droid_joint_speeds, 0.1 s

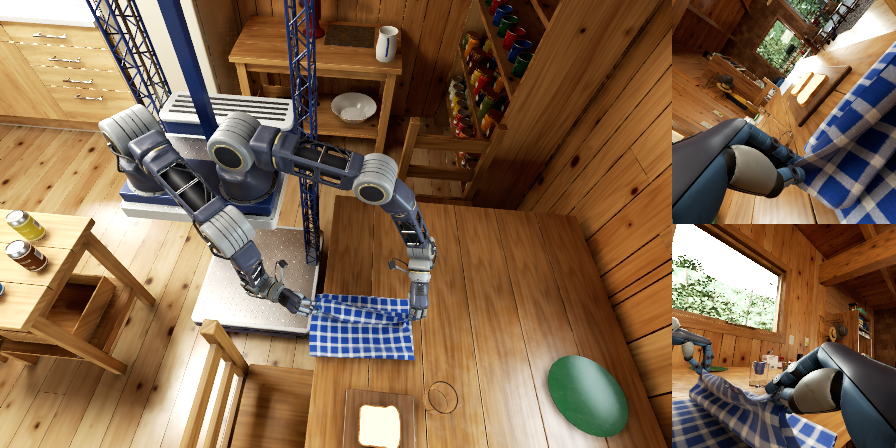R joints -53 100 5 89 -14 -100 35, 438 360 94, -4 91 -41, 73 31 61, 0, tips 7 39 103, 18 39 104, 2 48 107, -11 38 102. L joints 80 89 -4 65 -93 -60 30, 437 658 78, 36 1 -93, -93 -3 -36, 0, tips 13 -31 104, 18 -44 106, 4 -41 106, -10 -38 102. Torso joints 718. Camera 866 434 1116, -59 -3 -81, -9 100 2

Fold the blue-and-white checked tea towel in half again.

[-0.20, 0.19, -0.21, -0.23, -0.07, -0.09, -0.34, 1.00, 0.000, 0.000, 0.000, 0.000, 0.000, 0.000, 0.000, 0.000, 0.000, 0.000, 0.000, 0.000, 0.18, 0.25, 0.00, -0.26, -0.04, -0.24, -0.07, 1.00, 0.000, 0.000, 0.000, 0.000, 0.000, 0.000, 0.000, 0.000, 0.000, 0.000, 0.000, 0.000, 0.000]
